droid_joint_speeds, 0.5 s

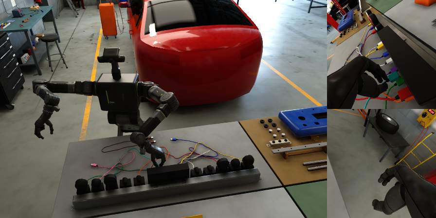R joints 129 74 -115 122 -113 85 -91, 443 -368 219, 10 9 -99, 76 -65 1, 44, tips 15 17 124, 23 76 125, 7 76 126, -10 41 66, -21 39 60. L joints 107 35 -122 81 -100 97 -31, 541 345 96, 14 4 -99, 25 -97 0, 5, tips 15 -36 125, 24 -56 126, 7 -57 125, -10 -41 66, -21 -39 59. Torso joints 302. Base. Camera 1595 508 1191, -83 -10 -55, -9 100 -3

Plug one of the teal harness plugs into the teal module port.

[0.00, -0.01, 0.00, -0.01, 0.00, 0.00, 0.00, 0.54, 0.000, 0.000, 0.000, 0.000, 0.000, 0.000, 0.000, 0.000, 0.000, 0.000, 0.000, 0.000, 0.000, 0.000, 0.000, -0.03, -0.07, 0.01, -0.19, 0.00, -0.02, -0.11, 1.00, 0.000, -0.013, 0.000, 0.000, 0.002, 0.000, 0.000, 0.011, -0.001, 0.000, 0.000, 0.000, 0.000, 0.000, 0.000, 0.000, 0.000, 0.000, 0.002]
